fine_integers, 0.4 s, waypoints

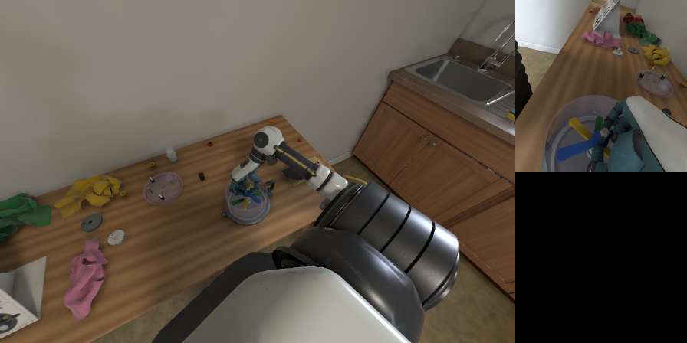R 338 -271 78, -33 18 -93, 53 85 -2, 11, tips 18 28 106, 18 64 108, 6 44 68, -10 42 60, -21 41 54. Base. Head -43 53. Camera 45 -56 690, 44 -41 -80, -68 -73 0
33825,-27116,7835,-7651,-26556,-1146,1103,1802,2789,10646,1750,6387,10842,612,4396,6751,-1029,4188,5978,-2131,4055,5412,0,0,0,-7515,9182

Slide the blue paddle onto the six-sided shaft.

33808,-27135,7824,-7663,-26564,-1131,1080,1757,2736,10646,1752,6383,10834,612,4389,6687,-1037,4195,5900,-2078,4057,5408,-16,-11,-2,-7487,9186
